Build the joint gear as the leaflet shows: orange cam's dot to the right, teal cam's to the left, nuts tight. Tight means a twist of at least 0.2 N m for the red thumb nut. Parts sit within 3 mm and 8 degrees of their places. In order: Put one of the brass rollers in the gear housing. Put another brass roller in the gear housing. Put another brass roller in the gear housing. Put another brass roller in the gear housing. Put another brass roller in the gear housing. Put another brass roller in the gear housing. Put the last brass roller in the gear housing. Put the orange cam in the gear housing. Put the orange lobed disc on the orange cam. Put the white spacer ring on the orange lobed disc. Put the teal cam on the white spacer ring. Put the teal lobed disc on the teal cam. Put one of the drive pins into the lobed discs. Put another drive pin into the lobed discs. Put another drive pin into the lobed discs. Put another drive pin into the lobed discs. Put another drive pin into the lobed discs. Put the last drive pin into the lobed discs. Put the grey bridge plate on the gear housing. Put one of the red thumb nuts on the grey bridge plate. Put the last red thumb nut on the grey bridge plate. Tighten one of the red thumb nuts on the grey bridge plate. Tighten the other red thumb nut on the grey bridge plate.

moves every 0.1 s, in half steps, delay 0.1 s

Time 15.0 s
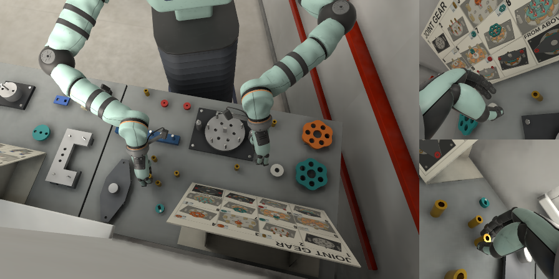C570 R444724302499600500496500400009t513529604i520551606m506550605e387666372 L528703313500600501469499595025t513479605i520442605m505443605e576645385

R533468522501484498500e502482494
R557466534500476500500e509488492
R577464545500470500500e517490488
R586466550500468500500t500507498
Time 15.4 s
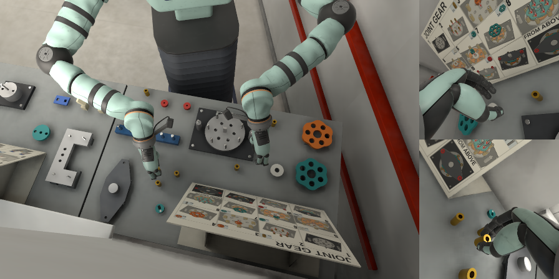C570 R451719307500600500508500400009t513528605i520550605m506550605e387662371 L528703313500600501469499595025t513479605i520442605m505443605e576645385

R589468552500468500500
R590470554501468498500t500508497i500496499m499496498
R590472554500468500500
R590474554500466500500
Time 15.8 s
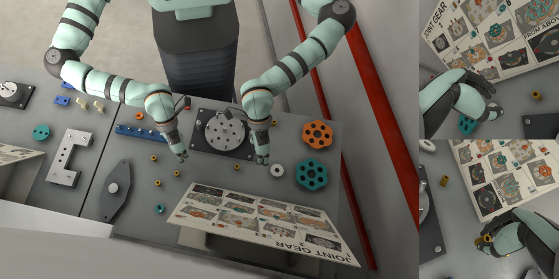C570 R473711319500600499535500406008t513529604i520550605m505550605e394661367 L528703313500600501469499595025t513479605i520442605m505443605e576645385

R589478552501466498500m500496499
R574484545500470500500
R556494536500476500500
R533504522501484498500
